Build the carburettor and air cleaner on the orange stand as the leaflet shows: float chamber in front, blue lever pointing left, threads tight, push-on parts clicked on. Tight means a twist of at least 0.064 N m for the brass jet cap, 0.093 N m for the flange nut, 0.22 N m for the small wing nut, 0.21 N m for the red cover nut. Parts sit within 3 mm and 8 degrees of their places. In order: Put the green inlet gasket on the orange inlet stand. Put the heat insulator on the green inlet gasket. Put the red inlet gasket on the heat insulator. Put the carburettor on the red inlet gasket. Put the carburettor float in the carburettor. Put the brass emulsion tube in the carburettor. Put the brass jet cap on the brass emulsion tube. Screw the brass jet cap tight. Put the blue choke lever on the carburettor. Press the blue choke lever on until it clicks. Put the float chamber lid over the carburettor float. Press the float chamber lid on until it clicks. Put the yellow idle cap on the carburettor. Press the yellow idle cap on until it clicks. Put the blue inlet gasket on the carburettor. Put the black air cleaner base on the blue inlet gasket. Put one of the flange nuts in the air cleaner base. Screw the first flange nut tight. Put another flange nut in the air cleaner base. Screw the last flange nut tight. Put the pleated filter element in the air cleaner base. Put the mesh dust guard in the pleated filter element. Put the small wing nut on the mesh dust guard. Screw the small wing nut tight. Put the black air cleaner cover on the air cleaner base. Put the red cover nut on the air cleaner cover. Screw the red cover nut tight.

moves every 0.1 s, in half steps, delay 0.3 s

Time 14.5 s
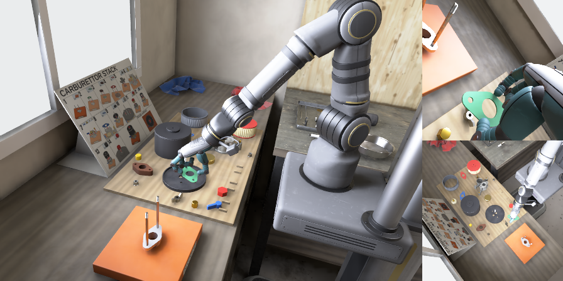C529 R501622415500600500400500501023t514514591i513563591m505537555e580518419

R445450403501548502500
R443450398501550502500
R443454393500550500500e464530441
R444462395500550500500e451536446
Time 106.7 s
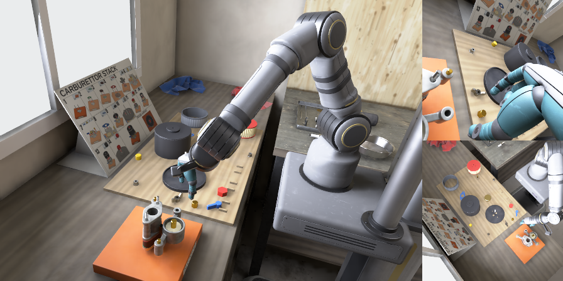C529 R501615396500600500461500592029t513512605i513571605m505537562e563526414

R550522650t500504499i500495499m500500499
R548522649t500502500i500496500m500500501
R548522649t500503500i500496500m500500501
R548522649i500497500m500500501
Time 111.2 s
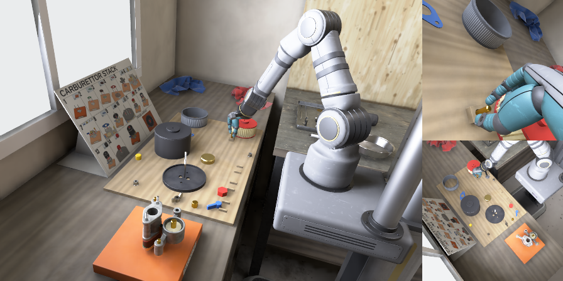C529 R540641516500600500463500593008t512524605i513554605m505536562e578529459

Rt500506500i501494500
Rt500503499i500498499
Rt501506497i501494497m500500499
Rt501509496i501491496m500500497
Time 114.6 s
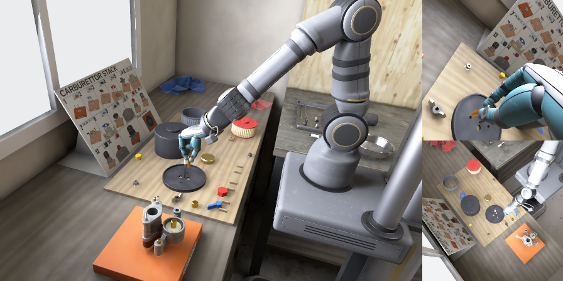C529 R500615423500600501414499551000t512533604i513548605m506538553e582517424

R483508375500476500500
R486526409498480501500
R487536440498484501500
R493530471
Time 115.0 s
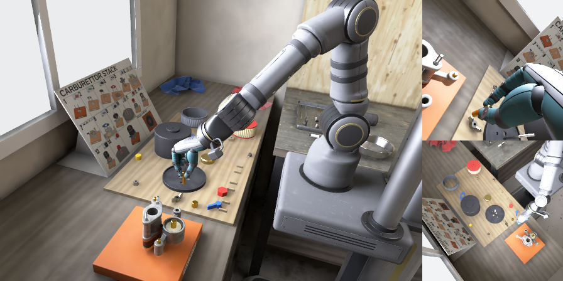C529 R498612402500600501409500540000t512533604i513548605m506538553e579518421

hold
hold
hold
hold
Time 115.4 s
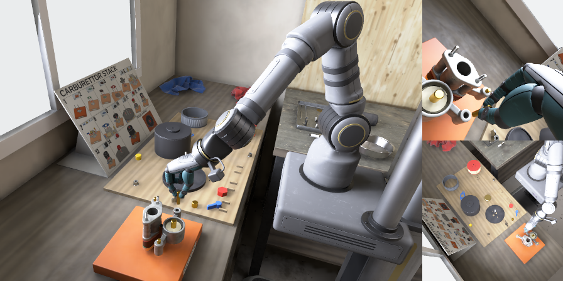C529 R496615388500600501405500530000t512533604i513548605m506538553e571521419

hold
hold
hold
R500500504
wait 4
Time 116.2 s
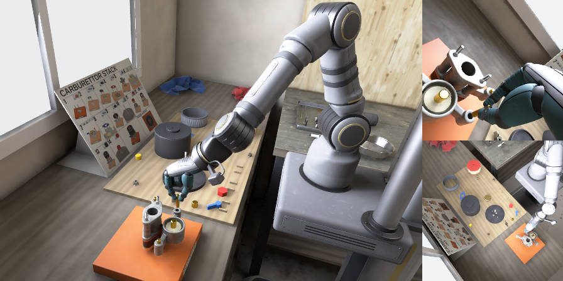C529 R495617387500600501404500529000t512533604i513548605m506538553e571521419

hold
R500502500
R500504500
R500508500
R501512502
R501514502498498501500
R501514502
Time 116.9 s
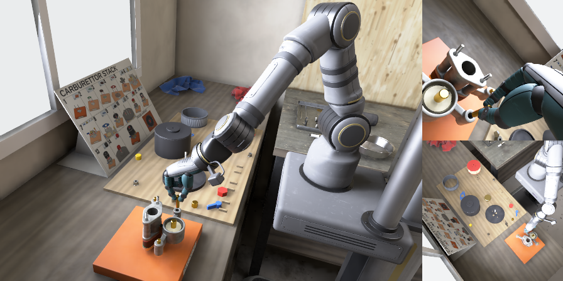C529 R495617387500600501404500529000t512533604i513548605m506538553e570521419

R501514502
R499514503500500500500
R499516503
R499498503
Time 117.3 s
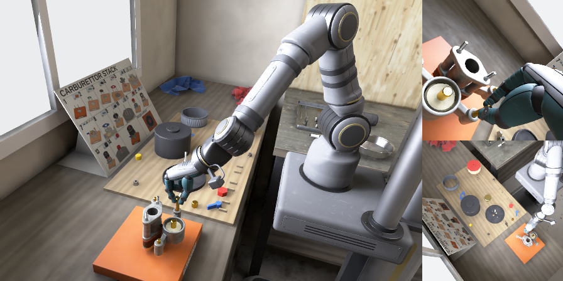C529 R495619387500600500404500528000t512533604i513548605m506538553e569522419

hold
hold
hold
hold
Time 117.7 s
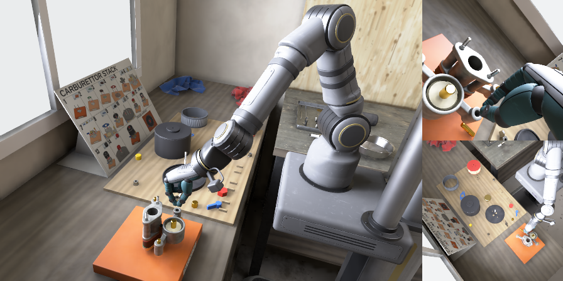C529 R495621387500600500404500529000t513536603i514545604m506538553e568522418

hold
R501492502
R501488502t500499501i500502501m500499509
R501482502t500501501i500499501
R501482502
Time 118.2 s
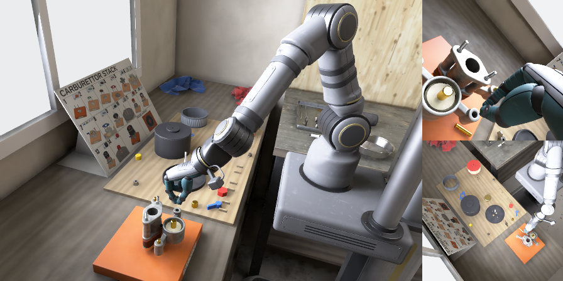C529 R495620387500600500404500529000t513536603i514545604m506538553e569522418

R499486503i500496500
Rt500503499i500497499
Rt501506498i501495498m500500499
R501498502m500500497
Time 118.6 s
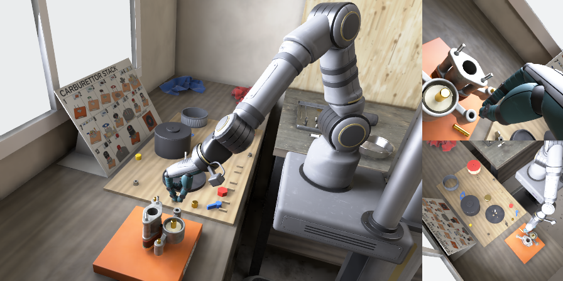C529 R495617387500600500404500529000t513535605i514546606m506537562e570521419

hold
Rm500500497
R501498502
R500494504492500501500t500501499i500499499m499500500
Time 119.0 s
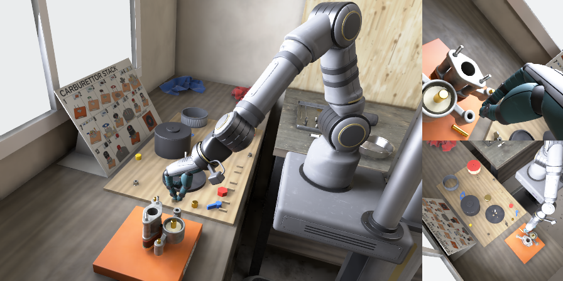C529 R495617387500600500404500529000t513536605i514545605m506537560e571521419

R501488508484498504500t500493500i499506500m500500503
R503492518475498508500t500487500i499510500m500500504
R504500526469498510500m500499503
R505512530467498509500m500500502
R503518531467496509500t500497500
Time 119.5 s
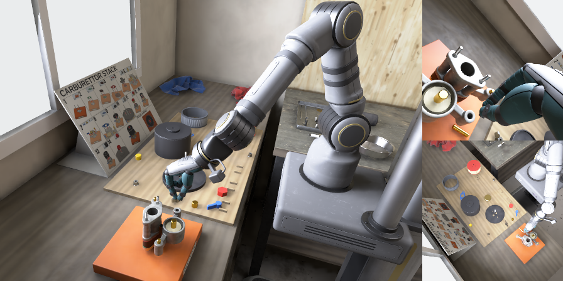C529 R495616387500600499404500529000t513536604i514546605m505537558e572520419

R505520528467496509500
R505522524471496507500
R508526520472498505500
R511530517475496503500e472512567
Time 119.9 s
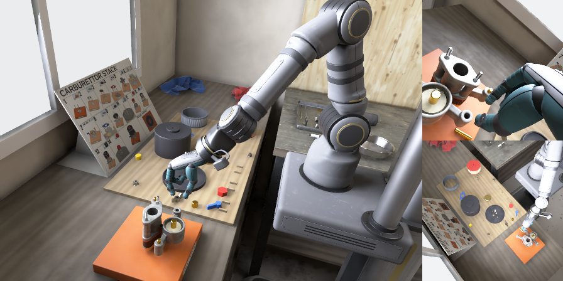C529 R496617390494598481404500527009t513524604i513555605m505537563e576519421

R507524517475498503500e467520597
R503518514474496506500e467530618
R500520517465496509500e462560661
R501532519453496512500e462610710
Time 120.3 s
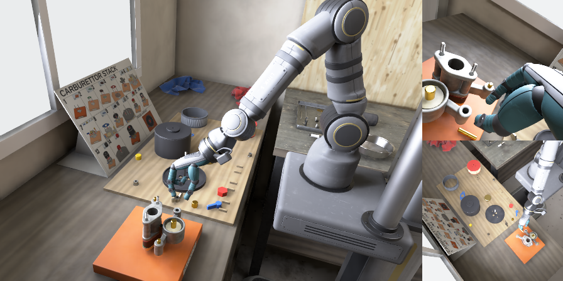C529 R497621393492594467403500526010t513523604i513555605m505537563e575519425

R499538520448496514500e475668744
R498538518446496515500e506722740
R498536516448498514500e542758707
R499540513449498513500e571778655
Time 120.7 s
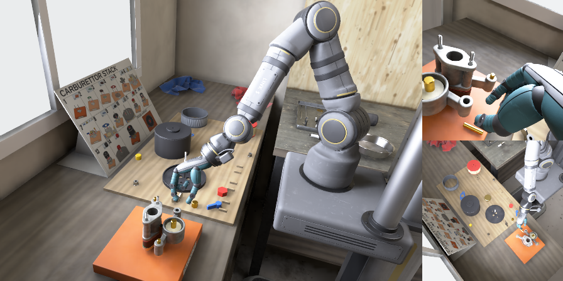C529 R498626395490587452403502523010t513523604i513555605m505537563e568527447

R499544509449498512500
R500544506453496512500
R501542502457496510500
R500536500462496508500
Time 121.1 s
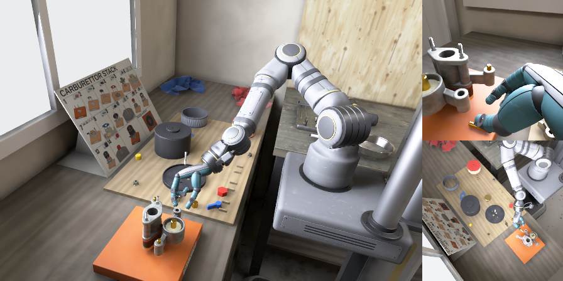C529 R497631397486570430402501521010t513523604i513555605m505537563e571561481

R500530500468496506500
R500520500
hold
hold
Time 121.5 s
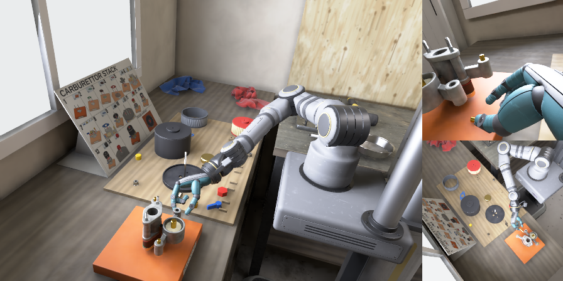C529 R497637397484550415402500519010t513523604i513555605m505537563e584593487

hold
hold
hold
hold
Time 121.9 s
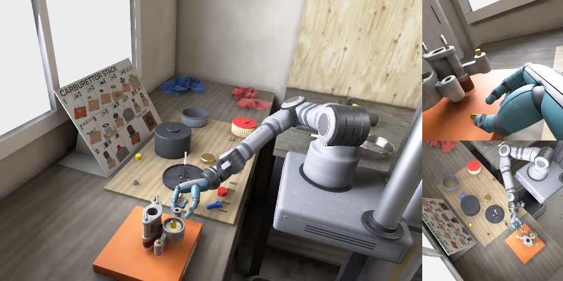C529 R497639397484543411402500518010t513523604i513555605m505537563e587600486

hold
R499500498
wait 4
R500502500
R500506500
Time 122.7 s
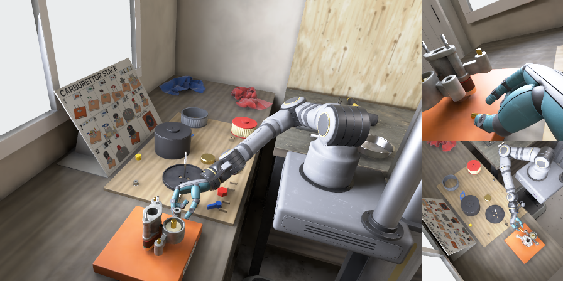C529 R497640397484543411402500518010t513523604i513555605m505537563e587600486

R501510502
R499512503
R499512503e510522494
R498510501e510524494
R500508500e510522494
R500506500e505512496
